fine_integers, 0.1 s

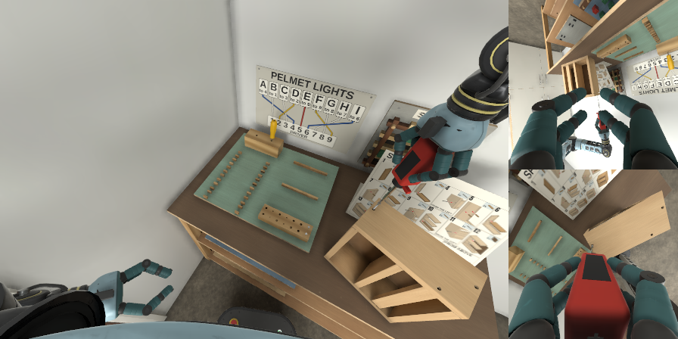R 426 -272 486, -1 -1 -100, -94 -35 2, 33, tips 20 -23 130, 19 26 130, -19 23 130, -19 -25 131. L 181 219 293, 42 -81 -41, 91 39 17, 18, tips 19 17 131, 19 -17 131, -19 -17 131, -19 16 131. Base. Head 8 52. Camera 127 10 806, 61 9 -79, 14 -99 0
42578,-27208,48562,25605,-17861,-64,3329,2017,-2310,12978,1857,2639,13019,-1857,2310,12985,-1857,-2530,13066,18133,21872,29324,12217,16399,-5700,1772,1855,1677,13120,1857,-1716,13123,-1857,-1666,13095,-1857,1642,13099,0,0,0,1387,9062

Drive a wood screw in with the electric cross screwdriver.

42511,-27226,47812,25607,-17873,-74,1867,1880,1286,11078,1757,-2855,8420,-1957,-2785,8986,-1957,2875,8465,18117,21894,29321,12218,16387,-5691,1768,1902,1683,13129,1857,-1721,13122,-1857,-1621,13108,-1857,1659,13105,4,5,0,1381,9062
